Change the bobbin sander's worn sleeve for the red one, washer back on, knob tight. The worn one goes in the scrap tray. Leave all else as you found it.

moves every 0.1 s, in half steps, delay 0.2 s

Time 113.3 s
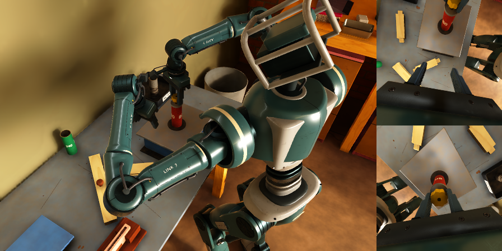C545 R492690473501600499443501582036e561621497 L467681433518594529586499450060e462655347

hold
R500500500
hold
R500500500500492500500
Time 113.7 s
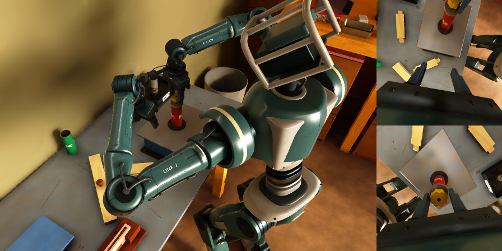C545 R491690473500600499443501582046e561621497 L467681433518594529586499450060e462655347

R500500500500456500500
R500500500500416500500
R502500499500398500500
R500502500500396500500
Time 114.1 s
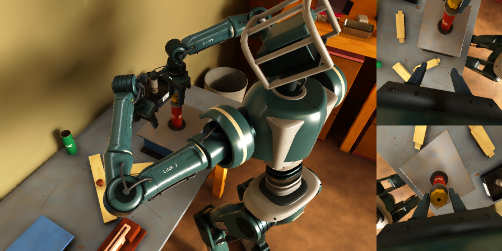C545 R491690473500600499437501578046e561621498 L467681433518594529586499450060e462655347

R500502500500396500500
R500500500501396502500
R500500500501396502500
R500500500500396500500
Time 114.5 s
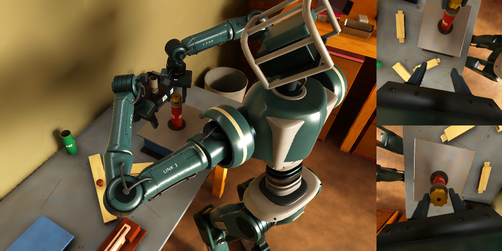C545 R491690473501600499400501503046e560626501 L467681433518594529586499450060e462655347

R500500500500396500500
R500500500500394500500
R500500500501394502500
R500500500501396502500
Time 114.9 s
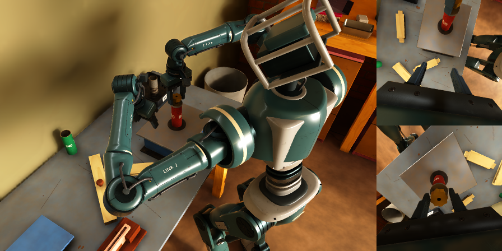C545 R491690473500600499428500430046e560631504 L467681433518594529586499450060e462655347

R500500500500396500500
R500502500500396500500
R500500500500396500500
R500500500500394500500
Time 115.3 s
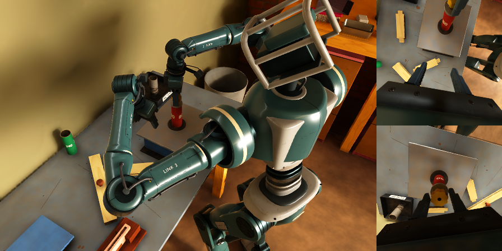C545 R491690473500600499500499400046e559635505 L467681433518594529586499450060e462655347

R501500497500394500500
R500502500501396502500
R500500500501396502500
R500500500500396500500
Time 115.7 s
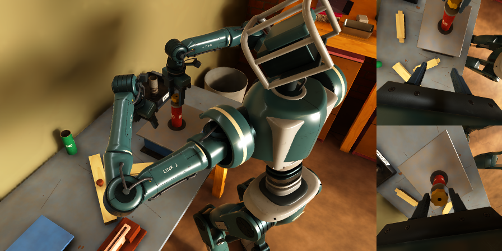C545 R491690473500600499565499424046e559638506 L467681433518594529586499450060e462655347

R500500500500396500500
R500500500500394500500
R500500500500394500500
R500500500500396500500
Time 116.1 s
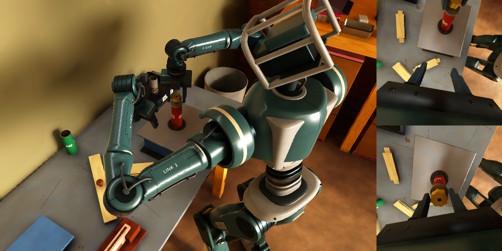C545 R491690473500600499600500503046e558641507 L467681433518594529586499450060e462655347

R500500500501396502500
R500500500501396502500
R500500500500396500500
R500500500500394500500
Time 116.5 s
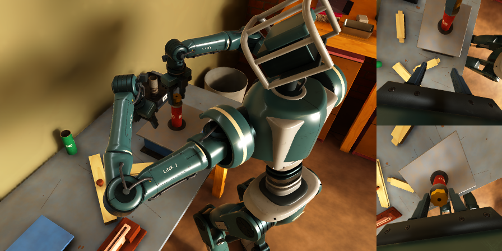C545 R491690473500600499567501574046e558643507 L467681433518594529586499450060e462655347

R500500500500394500500
R500500500500404500500
R500500500500440500500
hold
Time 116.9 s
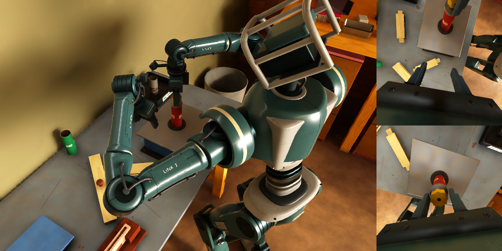C545 R491690473500600499493501600046e558645507 L467681433518594529586499450060e462655347

hold
R500500500500500500500
hold
R500500500500500500460
R500500500500500500460
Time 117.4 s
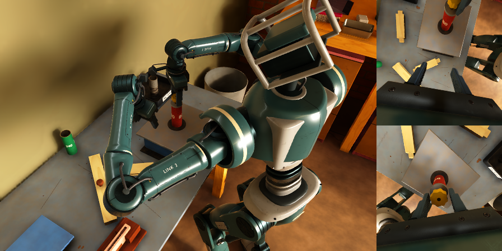C545 R491690473500600499466501594046e558645507 L467681433518594529586499450060e462655347

R500500500500500500460
hold
R500500500501508502500
R500500500500542500500
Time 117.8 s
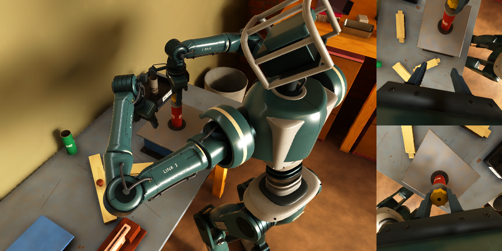C545 R491690473500600499466501594037e558645507 L467681433518594529586499450060e462655347

R500500500500578500500
R500500500500594500500
R500502500500596500500
R500502500500596500500
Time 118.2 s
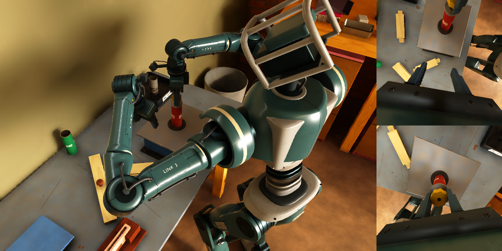C545 R491690473500600499506501600036e558645507 L467681433518594529586499450060e462655347

R500502500499598498500e501484497
R500502500499598498500
R500502500499596498500
R500502500499596498500
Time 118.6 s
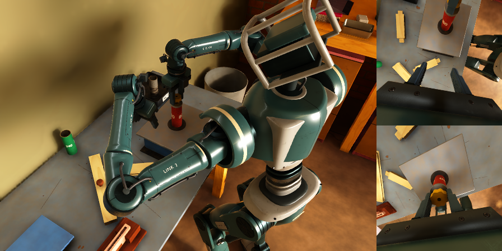C545 R491690473499600499572501569036e558642507 L467681433518594529586499450060e462655347

R500502500499598498500
R500502500499598498500
R500502500497598499500
R500502500497596499500
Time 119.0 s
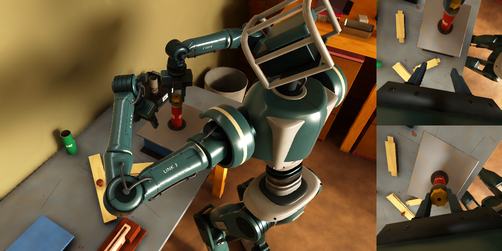C545 R491690473499600500600501503036e559640507 L467681433518594529586499450060e462655347

R500502500497596499500
R500502500497598499500
R499502498497592499500
R499502498497556499500
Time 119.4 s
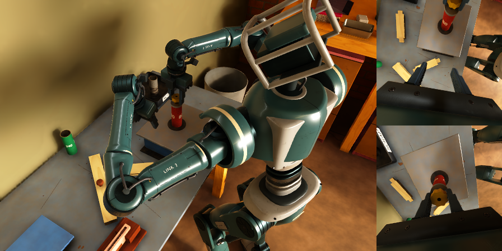C545 R491690473500600501576501434036e559638506 L467681433518594529586499450060e462655347

hold
hold
R500500500496500500500
hold
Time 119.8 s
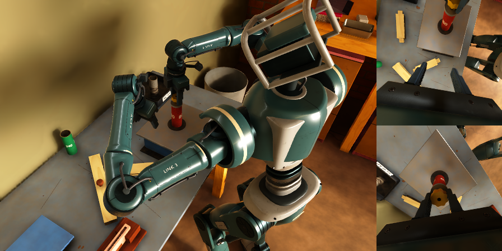C545 R491690473500600501549501413036e559636505 L467681433518594529586499450060e462655347

hold
R499500498496546500500
R499500498496592500500
R499500498496608500500
R499500498496602502500
R499500498496562502500
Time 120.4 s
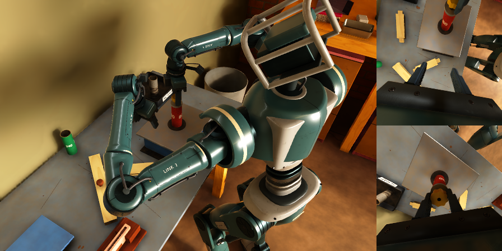C545 R491690473500600501516501401036e559635505 L467681433518594529586499450060e462655347

R499500498496522502500
hold
hold
hold
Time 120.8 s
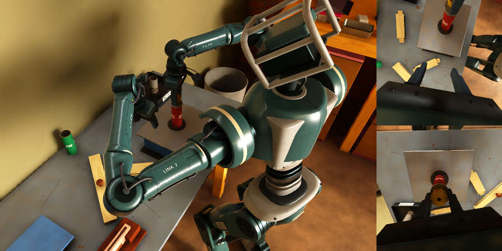C545 R491690473501600501468501405036e559633504 L467681433518594529586499450060e462655347

hold
R499500498496546502500
R499500498496592502500
R499500498496606502500
R499500498496600502500
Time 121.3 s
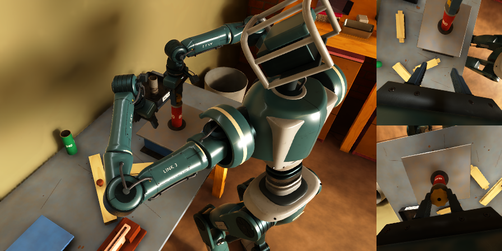C545 R491690473501600501454501411036e559632504 L467681433518594529586499450060e462655347

R499500498497564504500
hold
R499500498499504503500
hold
